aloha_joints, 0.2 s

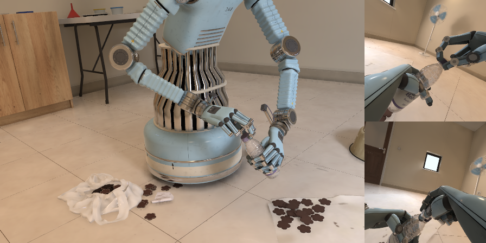R joints -6 33 -25 107 81 32 -30, 451 -191 328, 43 36 -83, 90 -27 35, 14, tips 19 77 127, 24 102 126, 8 113 127, -10 65 58, -22 63 51. L joints 65 18 -93 46 26 30 84, 460 -171 227, -59 -61 -53, -74 67 4, 17, tips 16 -64 127, 25 -103 127, 6 -91 127, -11 -106 122, -28 -126 107. Torso joints 22. Camera 1053 -1039 739, -69 64 -32, 70 71 -7
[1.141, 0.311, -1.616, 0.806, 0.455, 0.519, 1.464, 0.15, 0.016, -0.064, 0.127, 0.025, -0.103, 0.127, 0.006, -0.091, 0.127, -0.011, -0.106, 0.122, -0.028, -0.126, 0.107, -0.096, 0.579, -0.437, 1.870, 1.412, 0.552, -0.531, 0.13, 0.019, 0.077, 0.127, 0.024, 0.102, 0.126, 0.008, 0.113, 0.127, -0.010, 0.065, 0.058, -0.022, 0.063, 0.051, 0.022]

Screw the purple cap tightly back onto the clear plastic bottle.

[1.128, 0.310, -1.602, 0.798, 0.456, 0.535, 1.448, 0.01, 0.017, -0.078, 0.125, 0.023, -0.093, 0.125, 0.006, -0.085, 0.125, -0.011, -0.106, 0.122, -0.028, -0.126, 0.107, -0.103, 0.551, -0.424, 1.877, 1.444, 0.548, -0.566, 0.00, 0.020, 0.093, 0.119, 0.025, 0.096, 0.125, 0.006, 0.093, 0.122, -0.010, 0.065, 0.058, -0.021, 0.062, 0.051, 0.022]
